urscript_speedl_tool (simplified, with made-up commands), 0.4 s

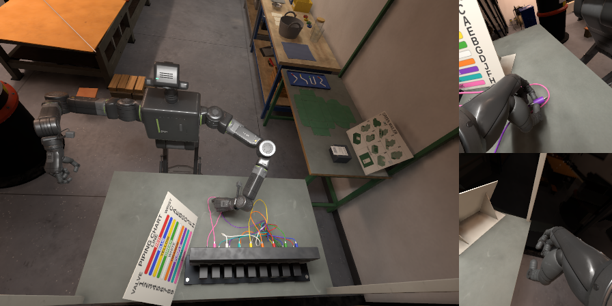R -538 893 430, 36 93 -6, -15 -1 -99, 15, tips 17 26 106, 17 68 108, 7 43 74, -10 40 66, -22 39 60. L 118 1176 466, -3 93 36, 100 0 8, 1, tips 18 -33 107, 19 -55 109, 6 -44 66, -10 -40 58, -21 -40 53. Base. Camera 2057, 12 81 57, 99 -15 0

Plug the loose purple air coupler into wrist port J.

right: speedl(in_tool([0.000, -0.001, 0.000, 0.00, 0.00, 0.00]), a=5)
right: rq_move(216)
right: set_thumb([0.000, 0.000, 0.000])
right: set_index([0.000, 0.000, 0.000])
right: set_middle([0.000, 0.000, 0.000])
right: set_ring([0.000, 0.000, 0.000])
right: set_little([0.000, 0.000, 0.000])
left: speedl(in_tool([0.000, 0.002, 0.000, -0.01, 0.00, 0.02]), a=5)
left: rq_move(255)
left: set_thumb([0.000, 0.000, 0.000])
left: set_index([0.000, 0.000, 0.000])
left: set_middle([0.000, -0.003, -0.004])
left: set_ring([0.000, 0.000, 0.000])
left: set_little([0.000, 0.000, 0.000])
set_base([0.000, 0.000, 0.000])
